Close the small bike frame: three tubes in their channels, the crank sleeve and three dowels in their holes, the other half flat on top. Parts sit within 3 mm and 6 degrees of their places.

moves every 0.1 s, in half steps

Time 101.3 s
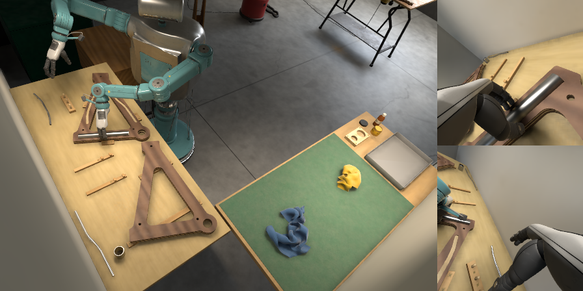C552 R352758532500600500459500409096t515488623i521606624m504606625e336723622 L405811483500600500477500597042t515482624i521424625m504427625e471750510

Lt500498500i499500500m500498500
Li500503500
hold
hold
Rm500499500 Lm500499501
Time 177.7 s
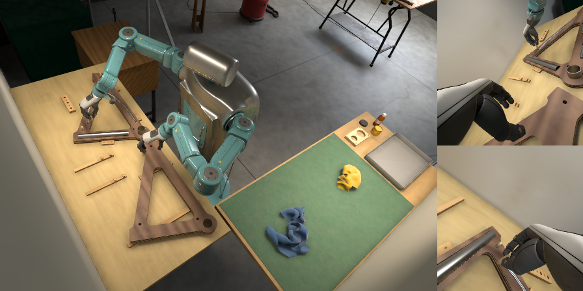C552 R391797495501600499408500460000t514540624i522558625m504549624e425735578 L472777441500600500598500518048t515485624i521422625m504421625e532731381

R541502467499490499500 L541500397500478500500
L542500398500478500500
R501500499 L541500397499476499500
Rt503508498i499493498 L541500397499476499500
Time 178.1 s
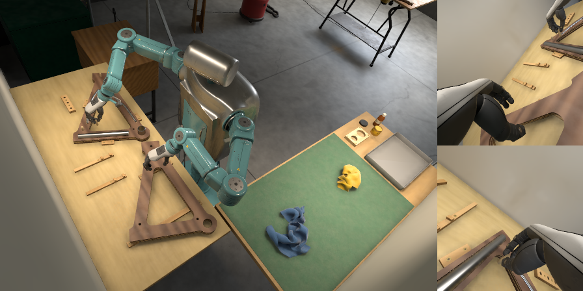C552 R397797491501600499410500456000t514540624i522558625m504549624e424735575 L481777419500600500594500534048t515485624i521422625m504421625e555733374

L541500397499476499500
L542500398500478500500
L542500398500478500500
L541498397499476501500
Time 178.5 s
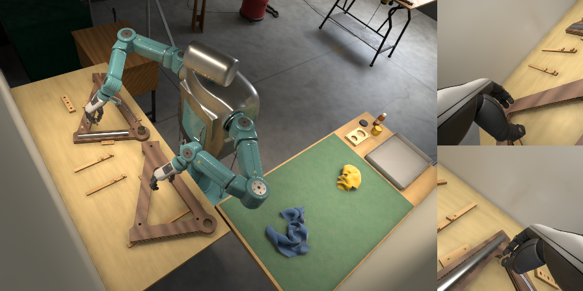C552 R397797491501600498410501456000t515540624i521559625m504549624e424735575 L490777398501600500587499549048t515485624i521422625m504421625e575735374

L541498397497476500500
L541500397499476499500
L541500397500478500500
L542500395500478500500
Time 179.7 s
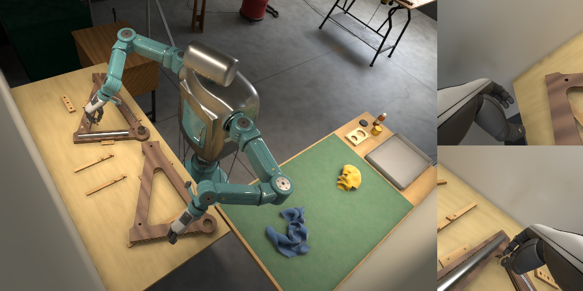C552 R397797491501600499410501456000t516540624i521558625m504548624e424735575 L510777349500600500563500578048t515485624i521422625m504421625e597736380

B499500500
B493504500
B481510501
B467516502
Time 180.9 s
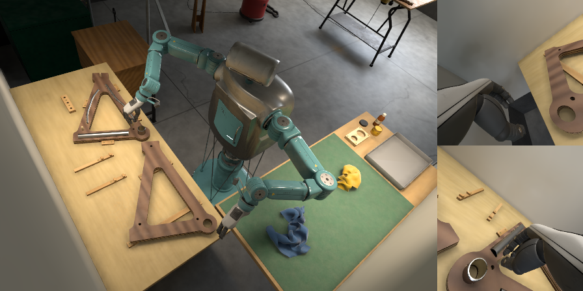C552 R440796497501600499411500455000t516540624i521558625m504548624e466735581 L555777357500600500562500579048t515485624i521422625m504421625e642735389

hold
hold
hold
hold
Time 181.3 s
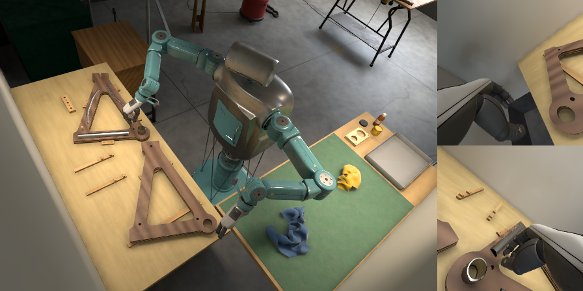C552 R439797497501600499411501455000t515540624i521558625m504548624e465735581 L554777357500600500562500578048t515485624i521422625m504421625e641736389

hold
hold
R503514503497500506500
R507526507494500508500
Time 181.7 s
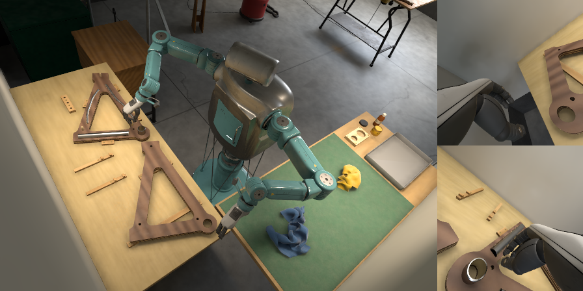C552 R439798497500600498411499455000t515540624i521558625m504548624e466736582 L554777357500600500562500579048t515485624i521422625m504421625e641736389

R507532507
R503528503
R500518500
R500508500
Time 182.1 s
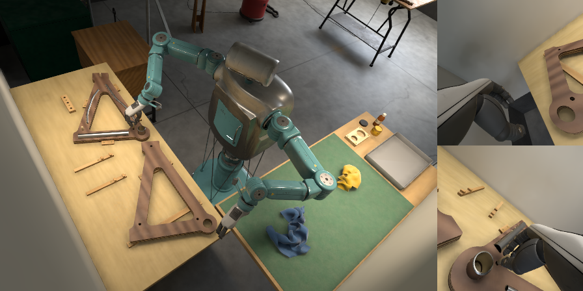C552 R440803498498600496411496455000t515540624i521558625m504548624e466738583 L554777357500600500562500579048t515485624i521422625m504421625e641736389

hold
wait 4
R499500499
hold
hold
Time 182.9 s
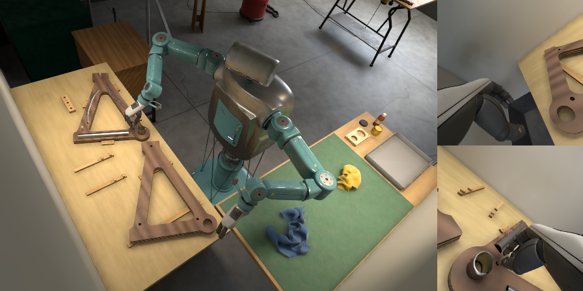C552 R440803498498600496411496455000t515540624i521558625m504548624e466738582 L554777357500600500562500579048t515485624i521422625m504421625e641736389

hold
R500500500500500503500
R500502500
R500504500499500501500t502508498
R499506501
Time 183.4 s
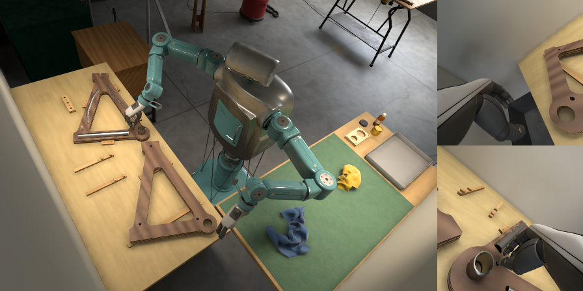C552 R440804498496600496411495455000t515540624i521558625m504548624e466739583 L554777357500600500562500579048t515485624i521422625m504421625e641736389

R499508501
R500510500
R501512499
R500514500
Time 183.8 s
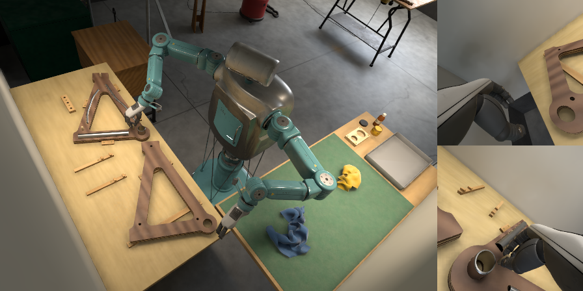C552 R440806498496600495411495455000t515540624i521558625m504548624e466740582 L554777357500600500562500579048t515485624i521422625m504421625e641736389

R500516500
R500514500
R500508500
hold
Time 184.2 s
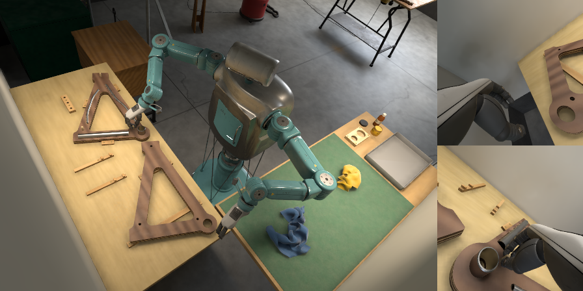C552 R440808498496600495411495455000t515540624i521558625m504548624e466741582 L554777357500600500562500579048t515485624i521422625m504421625e641736389

hold
Rt502506498i499493498
Rt501502499i500498499
Rt500499500i500501500m500501500
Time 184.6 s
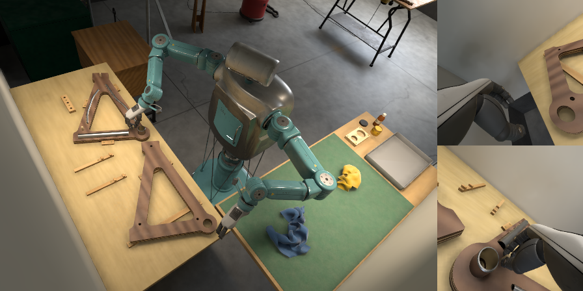C552 R440808498496600495411495455000t515539624i521558625m504548624e466741582 L554777357500600500562500579048t515485624i521422625m504421625e641736389

Rt500499500i500501500m500502500
Rt500498500i500502500m500503500
Rt500498500i500502500m500503500
Rt500494500i500506500m500508501
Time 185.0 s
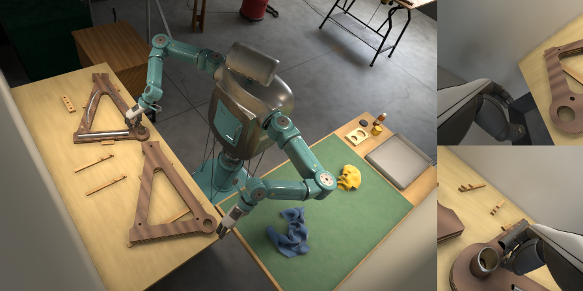C552 R440808498496600495411495455004t515537624i521561625m504550624e466741582 L554777357500600500562500579048t515485624i521422625m504421625e641736389

Rt500493500i500507500m500513501
Ri500504500
Ri500499500
Ri500497500
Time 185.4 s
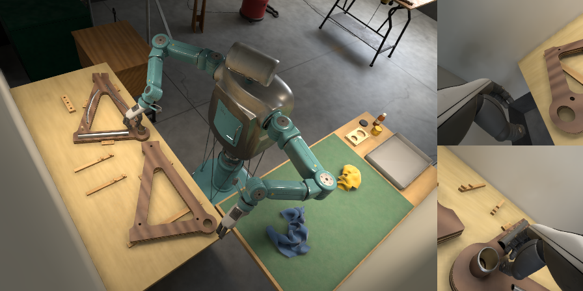C552 R440808498496600495411495455019t515531624i521567625m504562625e466741582 L554777357500600500562500579048t515485624i521422625m504421625e641736389

hold
Rm500501500
hold
hold
R503472494t500494500i500505500m500505500 L484512521500504500500t500505500i500495500m500495500
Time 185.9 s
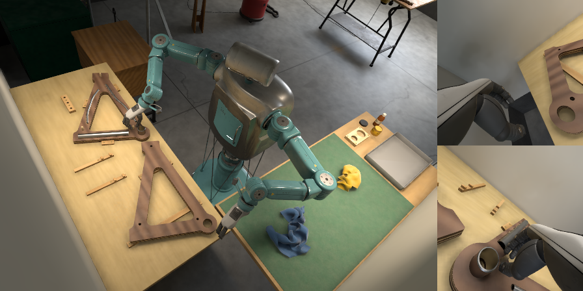C552 R440808498496600495411495455019t515530624i521564625m504564625e466741582 L554777357500600500562500579048t515485624i521422625m504421625e641736389

R507444482t500489500i500511500m500511500 L465526544500510500500t500510500i500489500m500489500
R517442449500506500500t500484500i500516500m500516500e482474453 L449540565500514500500t500515500i500485500m500485500
R530458416501512499500t500482500i500517500m500517500 L439546575500516500500
R537478395503516500500t500482500i500517500m500517500 L435550579500516500500
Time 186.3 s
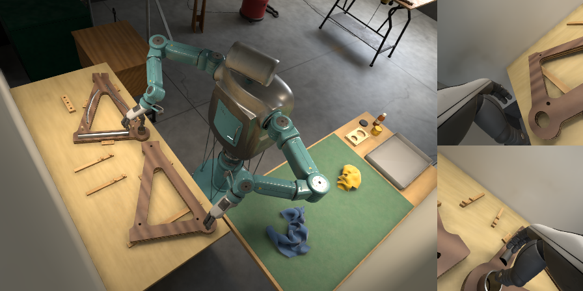C552 R443798488496600496409495459050t515515625i521580626m504580625e463737573 L545784369500600500569500573076t515499624i521408625m504407626e635738386

R539492390503518500500t500485500i500515500m500515500 L437550581500516500500
R539500390501520499500e491502361 L438548582501518501500
R539502390501520499500e505500361 L439546578501516501500
R539502390501520499500e518504366 L448540567500514500500
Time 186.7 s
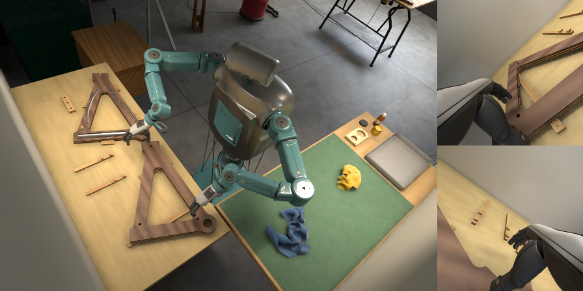C552 R453797463497600498404497473080t515500625i521594626m504594625e461737544 L530795387500600500578500563080t515501624i521406625m504406626e622743383

R542504390501520499500e531510367 L461530551500512500500
R542504390501520499500e542512373 L479516530
R541502388501518499500e555512377 L493506510
R539502390500518497500e568510381
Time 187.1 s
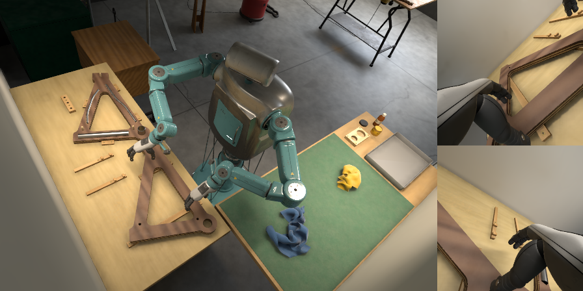C552 R460798442498600500401498486080t515500625i521594626m504595625e469739517 L526798392500600500580500560080t515501624i521406625m504406626e615745382

R538502394499518499500
R532502411500516500500e579522406
R525502429500512500500e572522428
R513502462
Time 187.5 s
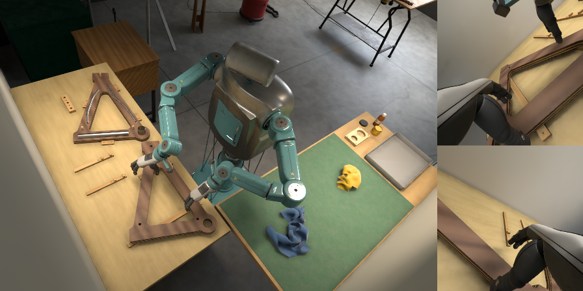C552 R467798424500600501400500497080t515500625i521594626m504595625e486743497 L526798392500600500580500560080t515501624i521406625m504406626e615745382

R503500486499502501500
hold
hold
hold
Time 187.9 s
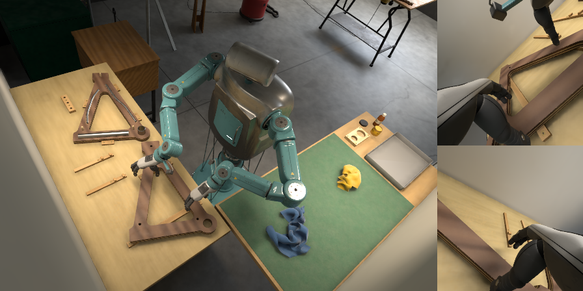C552 R468798422500600500400500498080t515500625i521594626m504595625e488743495 L526798392500600500580500560080t515501624i521406625m504406626e615745382

R499516501t501504500i500496500m500495500 L500516500t500495500i500506500m500505500
R497534500 L500534500
R497548500t500504500i500496500m500495500 L500550500t500495500i500506500m500505500e499512501
R499552499499502499500t500504500i500496500m500495500 L499552499t500495500i500506500m500505500
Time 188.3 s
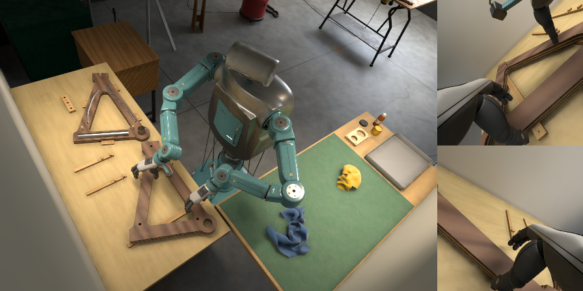C552 R467806422500600500400500498071t515504625i521590626m504589625e489746495 L526806392500600500580500560069t515496624i521413625m504411626e615747383

R500548500t500504500i500496500m500495500 L500548500t500495500i500506500m500505500
R500538500t500504500i500496500m500495500e508534500 L500540500t500495500i500506500m500505500
R500522500t500504500i500496500m500495500 L500524500t500495500i500505500m500505500
Rt500504500i500496500m500495500 Lt500495500i500505500m500505500
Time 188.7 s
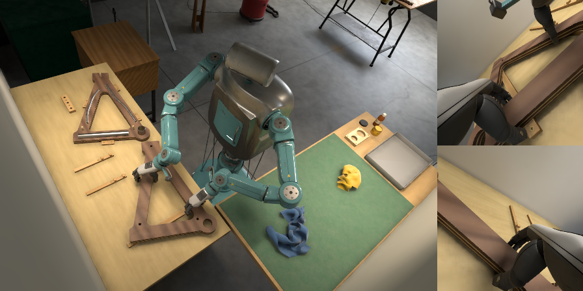C552 R467812422500600500400500499061t515508625i521585626m504583625e490752495 L526812392500600500580500560057t515490624i521420625m504417626e614750383

Rt500504500i500496500m500495500 Lt500495500i500505500m500505500
Rt500504500i500496500m500495500 Lt500496500i500505500m500505500
Rt500504500i500495500m500495500 Lt500496500i500505500m500506500
Rt500504500i500495500m500495500 Lt500496500i500499500m500506500
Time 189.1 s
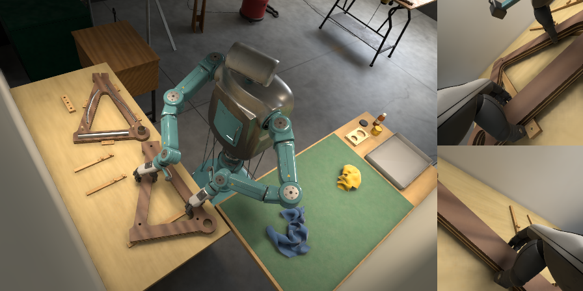C552 R467812422500600500400500499051t515513625i521580626m504577625e490752495 L526812392500600500580500560048t515486624i521424625m504423626e614750383

Rt500504500i500495500m500495500 Lt500501500m500502500
Rt500499500i500495500m500501500 Lt501488499i499508499m500504499
Ri500494500m500501500 Lt502475495i499517497m501508497
Rt500506499i500496499m500498499 Lt503466491i499523495m501512496
Rt501520497i499489497m500492498
Rt502531493i499481495m500489497 Lt503466490i500523494m500513496
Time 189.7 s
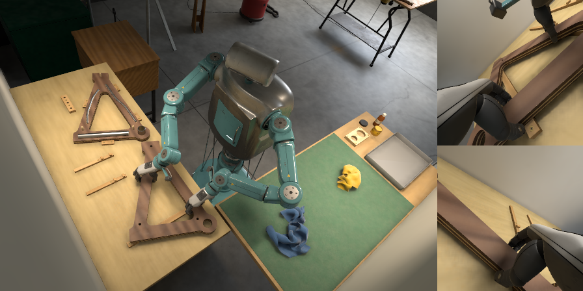C552 R467812422500600500400500499045t515515624i521575625m504575625e490752495 L526812392500600500580500560044t515483624i521425625m504424625e614750383

Rt503534491i499478494m500488497
Rt503534491i500477494m501487497 L500500500i499523494
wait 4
R501480499 L500482500
R500460500 L500460500
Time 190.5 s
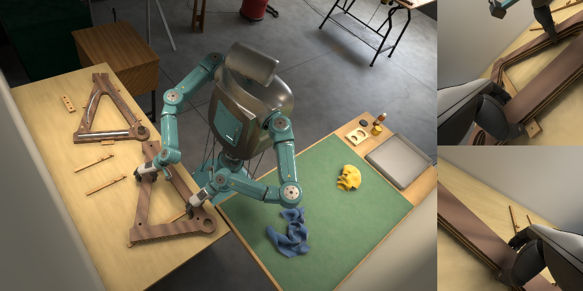C552 R467811422500600500400500499044t515516624i522574625m505575625e490752495 L526811392501600500580499560044t515483624i521425625m504424625e614750383

R497438503 L497438503
R496428510 L494428511
R486440520499498501500 L486442523
R479464530 L480466531500498500500e470488496
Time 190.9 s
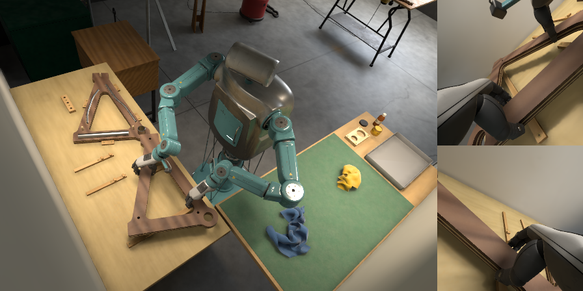C552 R465799425500600499400500498044t516516624i522574625m505575625e485746498 L524799395500600500580500560044t515483624i521425625m504424625e613746382

R484484524 L485486527
L494494511
hold
hold
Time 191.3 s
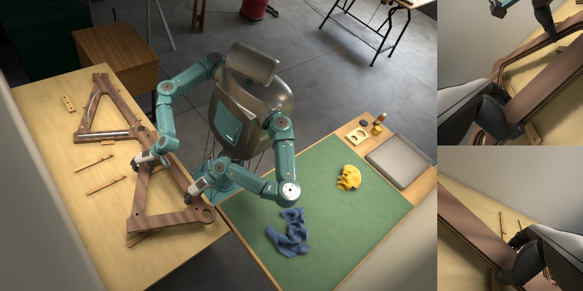C552 R464798427500600499400500498044t516516624i522574625m505575625e482746501 L523798397500600500579500561044t515483624i521425625m504424625e610745382

hold
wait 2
L499498501
hold
R501498501
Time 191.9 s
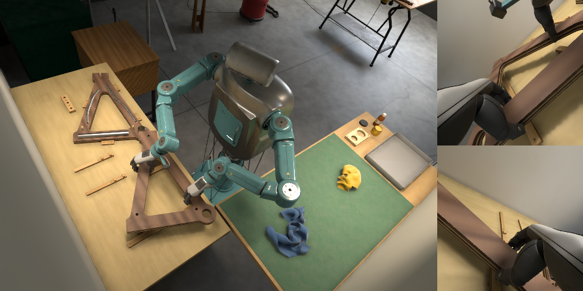C552 R464798427500600499400500499044t516516624i522574625m505575625e482746501 L523798397500600500579500561044t515483624i521425625m504424625e610746382

hold
hold
hold
B500498500
B500493500
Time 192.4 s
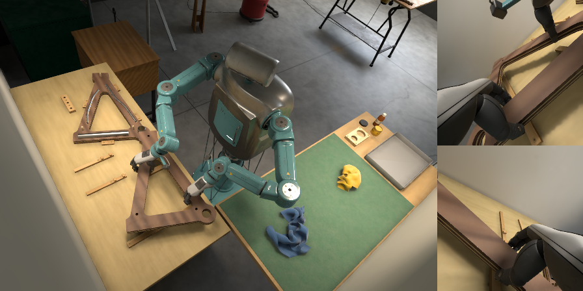C552 R464798427500600499400500499044t516516624i522574625m505575625e482746501 L523798397500600500579500561044t515483624i521425625m504424625e610746382

B500486500
B500478500
B500470500
B500463500
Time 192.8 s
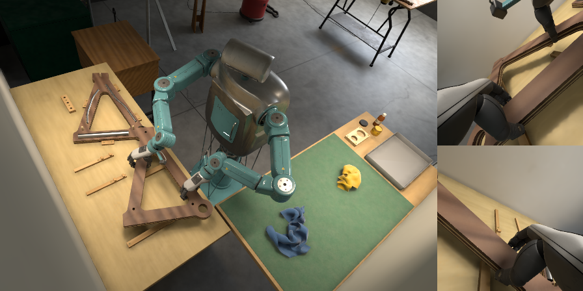C552 R460798432500600499400500499044t516516624i522574625m505575625e477746508 L519798403500600500579500561044t515483624i521425625m504424625e604746389

B500456500
B500451500
B500446500
B500441499
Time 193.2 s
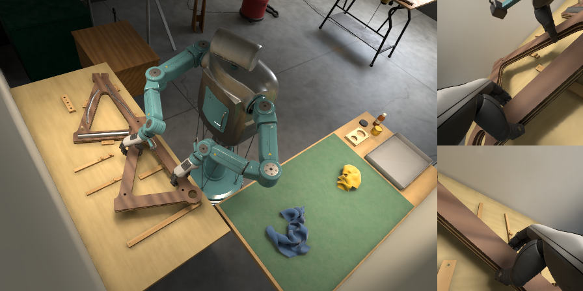C552 R448798448500600499400500499044t516516624i522574625m505575625e464746525 L507798419500600500579500561044t515483624i521425625m504424625e592746406

B500437499
B500434500
B500431500
B500429500
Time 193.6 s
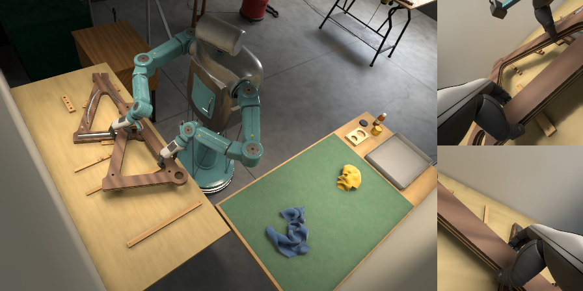C552 R428798474500600499400500499044t516516624i522574625m505575625e447746548 L487798444500600500580500561044t515483624i521425625m504424625e574746429

B500429500
B500429500
B500430500
B499431500
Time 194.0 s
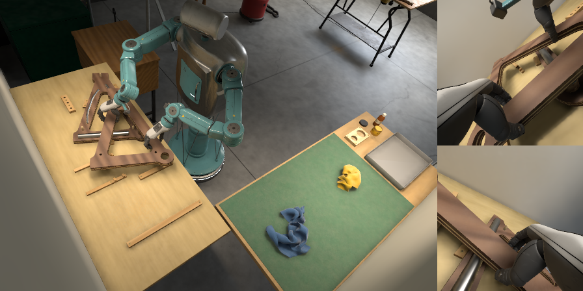C552 R410798499500600499400500499044t516516624i522574625m505575625e428746573 L468798469500600500580500561044t515483624i521425625m504424625e555746454

B499433499
B500437499
B500441500
B500446500
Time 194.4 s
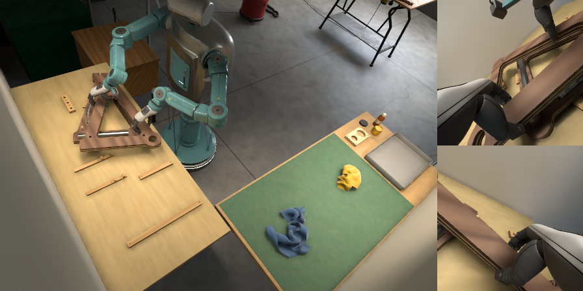C552 R395798519500600499400500499044t516516624i522574625m505575625e411746595 L453798490500600500580500560044t515483624i521425625m504424625e539746476

B500451500
B500457500
B500463500
B500470500
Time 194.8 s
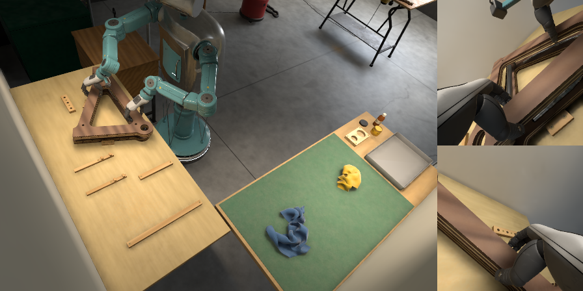C552 R381798537500600499400500499044t516516624i522574625m505575625e400746611 L440798508500600500580500560044t515483624i521425625m504424625e527746492

Rt503534490m500487495 B500477500
B500485500
B500492500
hold
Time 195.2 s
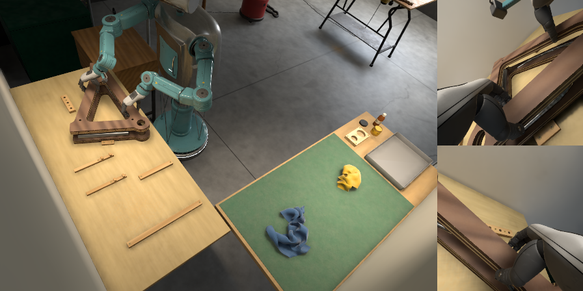C552 R377798543500600499400500499044t516516624i522574625m504575625e395746617 L435798514500600500580500560044t515483624i521425625m504424625e522746498

hold
hold
hold
hold
R501498499 L501500499
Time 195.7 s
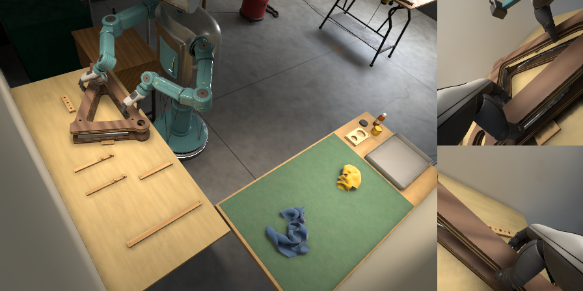C552 R377798543500600499400500499044t516516624i522574625m504575625e395746617 L436798513500600500580500560044t515483624i521425625m504424625e523746498

R503502497 L503502497
R504504496 L503506494
R503506497 L503508494
R501506499 L501508499
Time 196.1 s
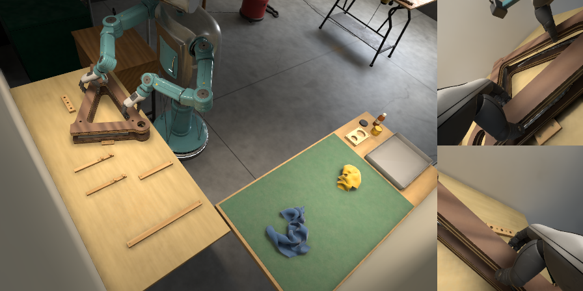C552 R377800542500600499400500499044t516516624i522574625m504575625e396747616 L436800512500600500580500560044t515483624i521425625m504424625e523746498

R500508500 L500508500
R500508500 L499508501
R501508501 L501510501
R501508501 L501510501
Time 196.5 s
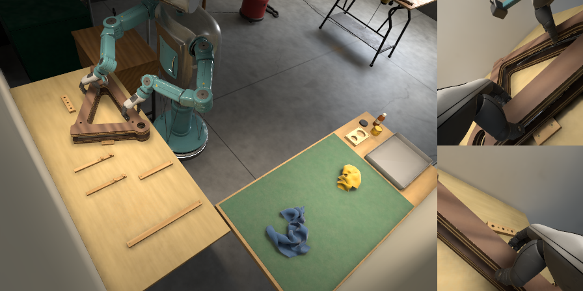C552 R377802542500600499400500499044t516516624i522574625m504575625e397748616 L436802512500600500580500560044t515483624i521425625m504424625e523747498

R501508501 L501508501
R500508500 L500508500
R500506500 L500508500499500501500
R500506500499500501500 L500510500
